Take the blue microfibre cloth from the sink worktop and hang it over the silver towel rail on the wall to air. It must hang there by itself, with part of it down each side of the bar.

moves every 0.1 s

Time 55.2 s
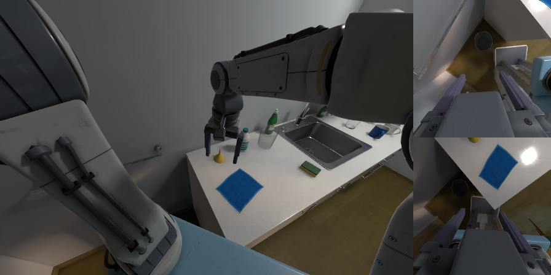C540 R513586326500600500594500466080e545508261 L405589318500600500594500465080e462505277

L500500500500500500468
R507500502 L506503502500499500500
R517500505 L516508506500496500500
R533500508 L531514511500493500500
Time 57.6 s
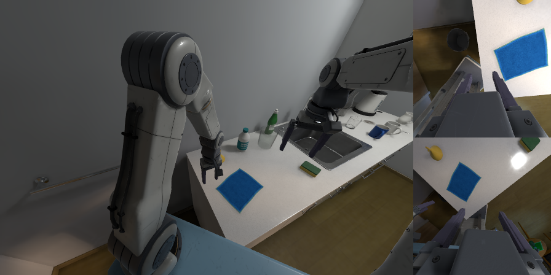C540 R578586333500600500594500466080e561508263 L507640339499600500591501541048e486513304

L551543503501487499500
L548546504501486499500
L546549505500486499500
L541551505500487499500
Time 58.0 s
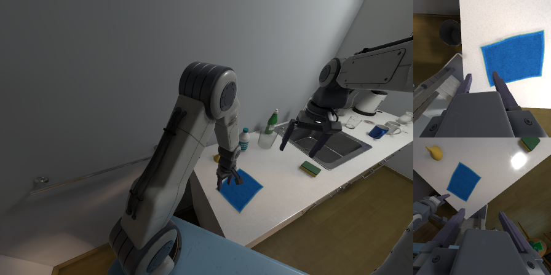C540 R578586333500600500594500466080e561508263 L524657340500600500583500555048e502525314

L537552504500488500500
L530546504500489500500
L522537503500491499500
L513524503
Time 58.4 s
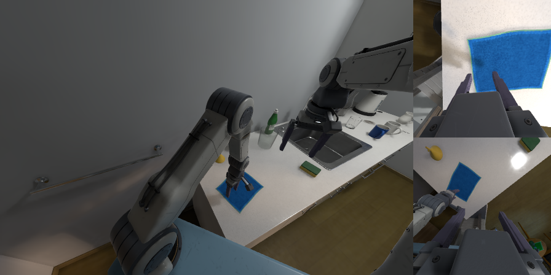C540 R578586333500600500594500466080e561508263 L534672342500600500576501566048e514539321

L506512501
hold
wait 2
L500500500
L500502501
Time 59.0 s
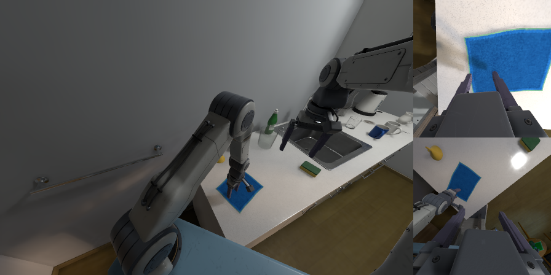C540 R578586333500600500594500466080e561508263 L535674342500600500575500566048e516542322

L500505501
L500506502
L500507502500499501500
L500507502
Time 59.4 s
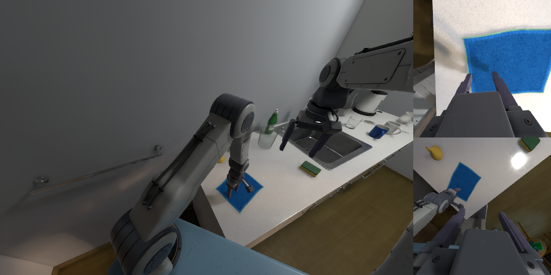C540 R578586333500600500594500466080e561508263 L535676342500600500575500566048e517544323

L500507501
L501506501
L500506501
L500507501
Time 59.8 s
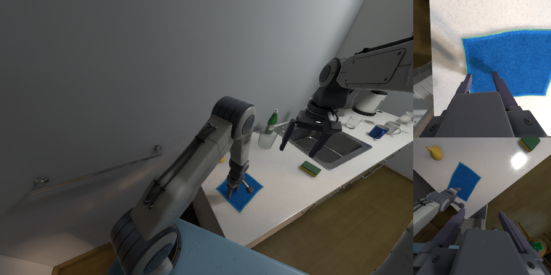C540 R578586333500600500594500466080e561508263 L535679343500600500574501567048e518546324

L500507501
L500507500
L500506500
L500507500
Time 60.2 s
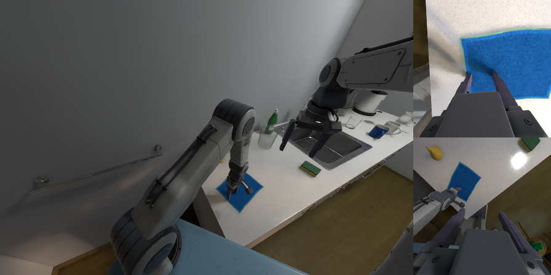C540 R578586333500600500594500466080e561508263 L535681343500600500574501567048e518548325

L500507500
L500507500
L500500500
hold
hold
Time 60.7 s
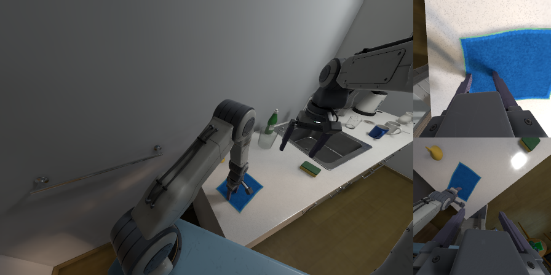C540 R578587333500600500594500466080e561508263 L535681343500600500574500567048e518548325

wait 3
L500502500
L500503500
hold
hold
L500503500500500500490
L500503500500500500490
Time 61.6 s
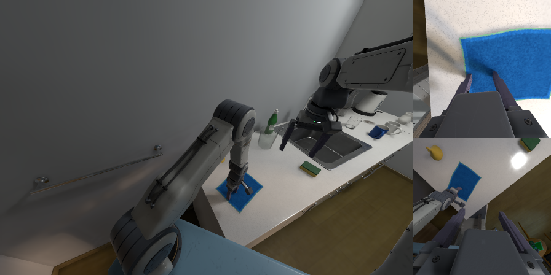C540 R578587333500600500594500466080e561508263 L535681343500600500574500567040e519549325

L500503500500500500490
L500503499500500500490
L499503499500500500490
L499503499500500500490
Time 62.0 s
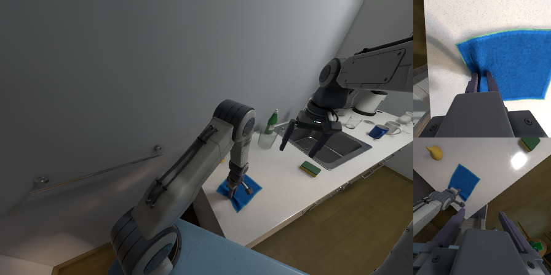C540 R578587333500600500594500466080e561508263 L535681343500600500574500567021e519549325

L499503500500500500490
L499503500500500500491
L499503500500500500495
hold
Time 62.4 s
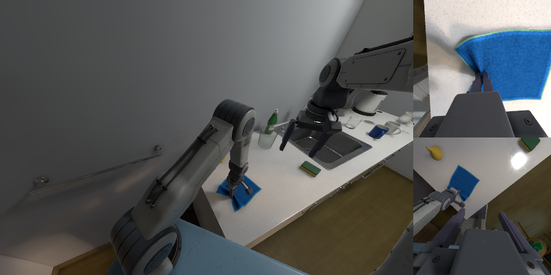C540 R578586333500600500594500466080e561508263 L535681343500600500575500567004e518548325

hold
hold
L497491500501498500497
L494478501502495500500
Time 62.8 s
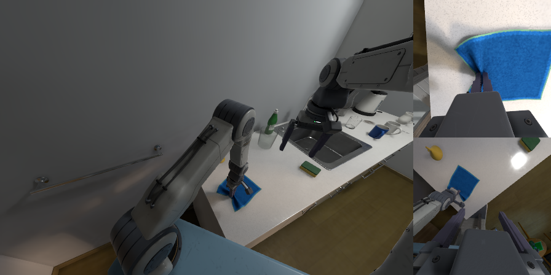C540 R578587333500600500594500466080e561508263 L535681343500600501574500567004e518548325

L491459502503492500500
L489445503503489499507
L486437504504488499500
L483435505504487499500
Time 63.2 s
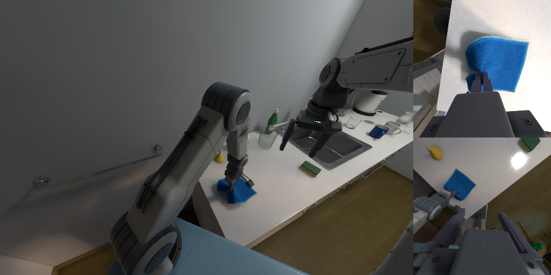C540 R578586333500600500594500466080e561508263 L532664344501600504566496575004e510534318

L480435505505486499500
L476437506505486500500
L470440506505485500500
L464443507505485500500
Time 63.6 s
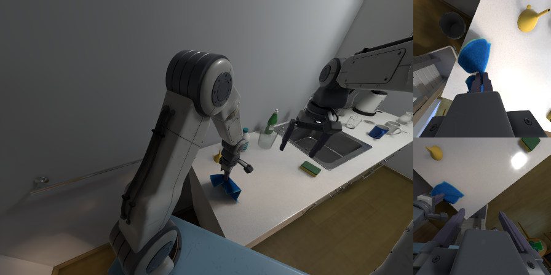C540 R578586333500600500594500466080e561508263 L523642346501599511553491585004e497518307

L459447508505484499500
L454451509505484499500
L448457509505484499500
L444463510506485499500
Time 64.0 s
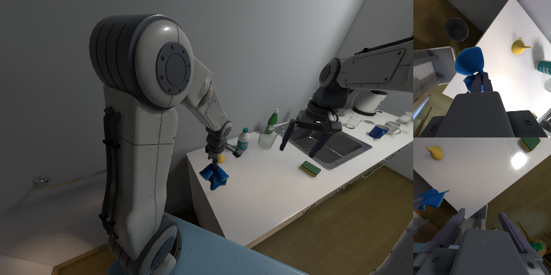C540 R578586333500600500594500466080e561508263 L508624349500599517535484592004e482509294

L440470510506485500500
L437475510505486500500
L435480510505486500500
L434484510505486500500
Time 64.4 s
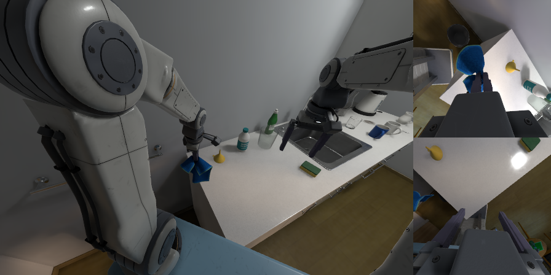C540 R578586333500600500594500466080e561508263 L486614352498597523519478596004e472506283

L433486511505486500500
L433488511504487500500
L432488511504487500500
L432488511505487500500
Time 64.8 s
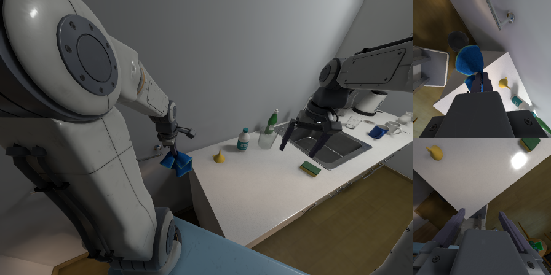C540 R578586333500600500594500466080e561508263 L463610355495596527503473596004e468505279

L432488512505487500500
L432488512505487500500
L432489512505487500500
L432490513505487500500
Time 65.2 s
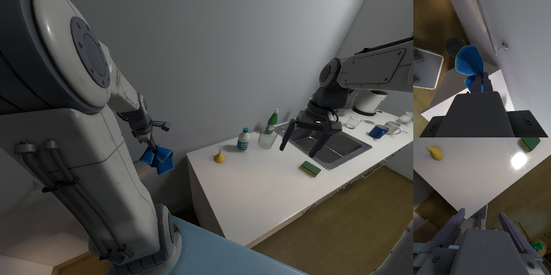C540 R578586333500600500594500466080e561508263 L440606359491594531487468594004e465505281

L432491515505487500500
L433492518505486499500
L435494521505487499500
L439495522504487500500
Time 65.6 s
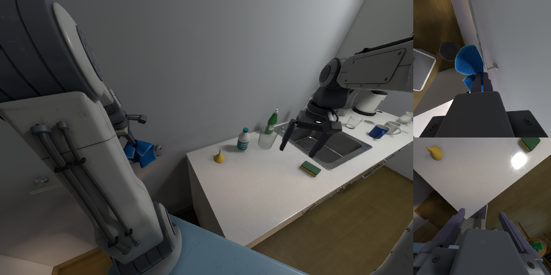C540 R578586333500600500594500466080e561508263 L416603365487593535472463588004e458507288

L450498520503490500500
L463499516503492500500
L479500510
hold
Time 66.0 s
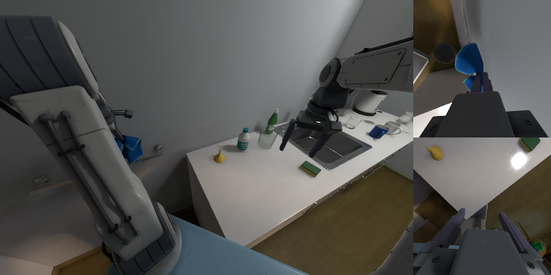C540 R578586333500600500594500466080e561508263 L402602371484592537463460584004e451510295

hold
hold
hold
hold
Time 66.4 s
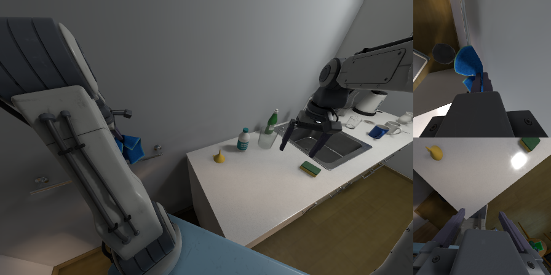C540 R578586333500600500594500466080e561508263 L401602371483591537463459584004e451510295

hold
hold
hold
hold
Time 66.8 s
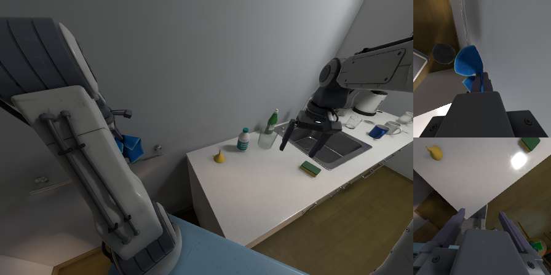C540 R578586333500600500594500466080e561508263 L401602371483591537463459584004e451510295

hold
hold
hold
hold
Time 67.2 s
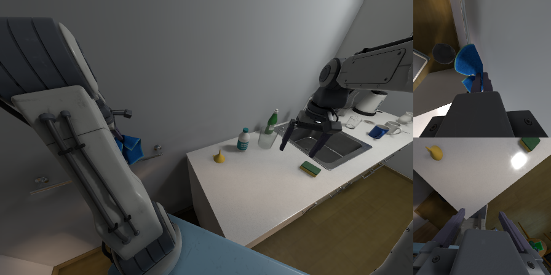C540 R578586333500600500594500466080e561508263 L401602371483591537463459584004e451510295

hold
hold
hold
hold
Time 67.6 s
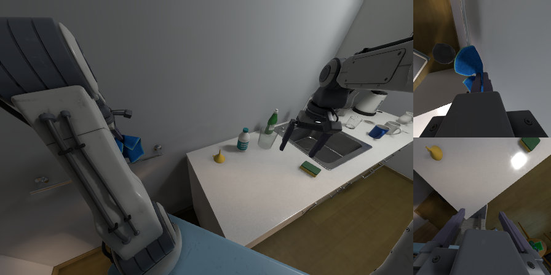C540 R578586333500600500594500466080e561508263 L401602371483591537463459584004e451510295

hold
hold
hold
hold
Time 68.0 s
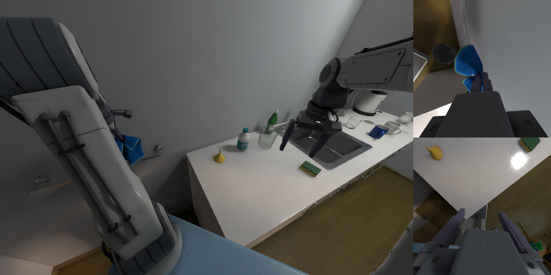C540 R578586333500600500594500466080e561508263 L401602371483591537463459584004e451510295

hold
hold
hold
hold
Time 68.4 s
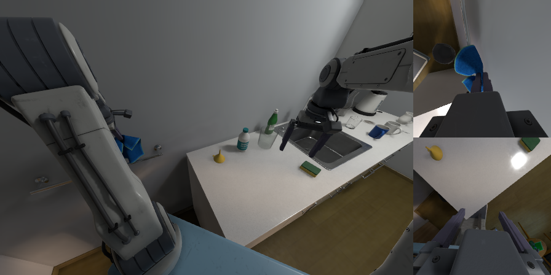C540 R578586333500600500594500466080e561508263 L401602371483591537463459584004e451510295

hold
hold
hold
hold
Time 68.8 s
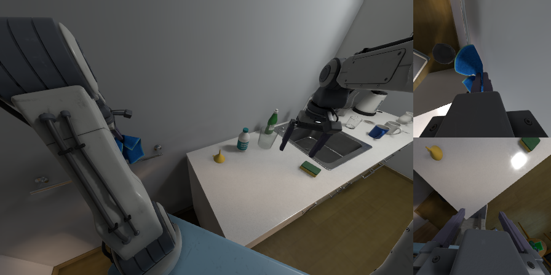C540 R578586333500600500594500466080e561508263 L401602371483591537463459584004e451510295

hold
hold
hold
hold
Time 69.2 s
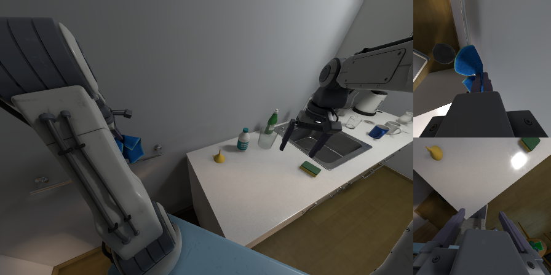C540 R578586333500600500594500466080e561508263 L401602371483591537463459584004e451510295

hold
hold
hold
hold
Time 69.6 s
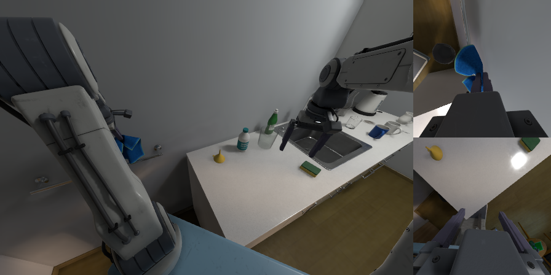C540 R578586333500600500594500466080e561508263 L401602371483591537463459584004e451510295

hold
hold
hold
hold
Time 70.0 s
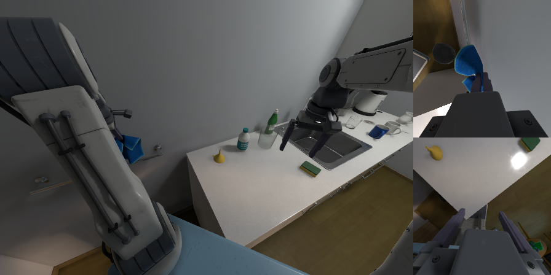C540 R578586333500600500594500466080e561508263 L401602371483591537463459584004e451510295

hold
L495501511500499500500
L490503521
L485505532
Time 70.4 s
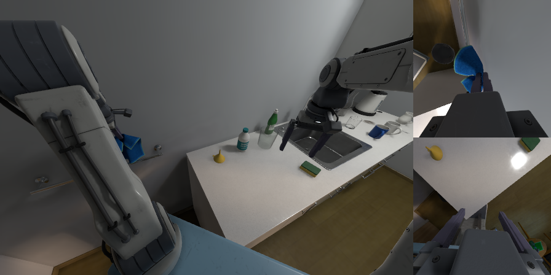C540 R578586333500600500594500466080e561508263 L400602374483591537463460583004e450511298

L483507535
L483511535
L484518533
L489530523501499500500
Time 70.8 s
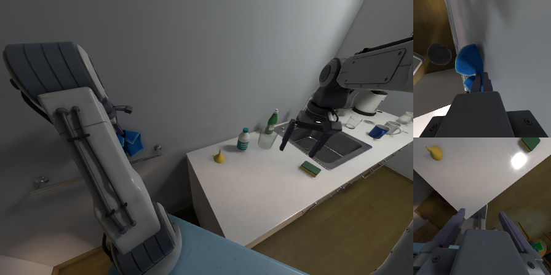C540 R578586333500600500594500466080e561508263 L394606386483592536462460584004e443518308

L494541512
L498548503
L499551500
L500551499
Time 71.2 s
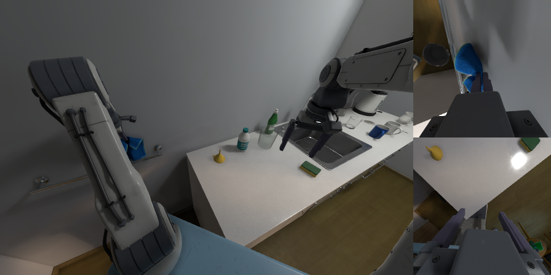C540 R578586333500600500594500466080e561508263 L392622389483591537462459583004e439524315

L501550498
L504544490499500500500
L508536481497500499500
L513524470495500498500
